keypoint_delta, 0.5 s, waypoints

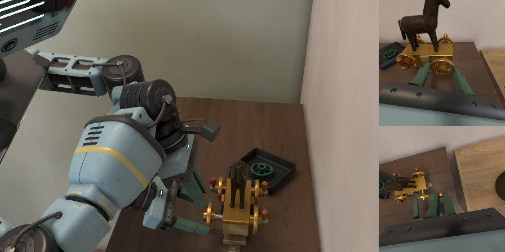R 18 570 698, 42 91 -6, -14 0 -99, 11. L 28 692 788, 91 41 0, -12 27 -95, 56. Base. Camera 761, 0 51 86, 100 0 0

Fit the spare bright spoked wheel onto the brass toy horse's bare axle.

R500500500499500496500500505 L512500499501498507499503492 B500500500
